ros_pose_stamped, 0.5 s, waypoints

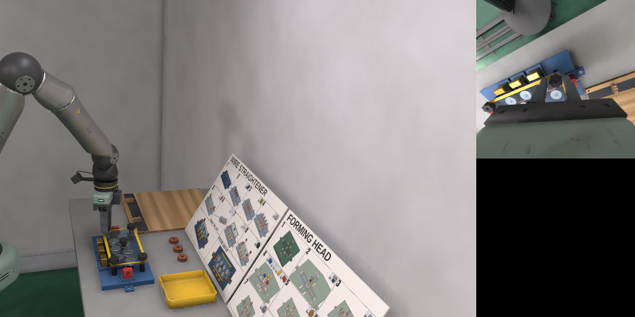R 309 -256 65, -1 0 -100, 96 29 -1, 34. Base. Camera -945 -992 807, 91 25 -33, 29 -96 7
pose: {position: {x: 0.3087, y: -0.2556, z: 0.0645}, orientation: {x: -0.595, y: -0.804, z: 0.002, w: 0.003}}
gripper: {position: 0.0339}
base: {forward: 0.0000, left: 0.0000, turn_left: 0.000}

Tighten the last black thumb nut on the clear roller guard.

pose: {position: {x: 0.3090, y: -0.2556, z: 0.0647}, orientation: {x: -0.488, y: -0.873, z: 0.002, w: 0.001}}
gripper: {position: 0.0202}
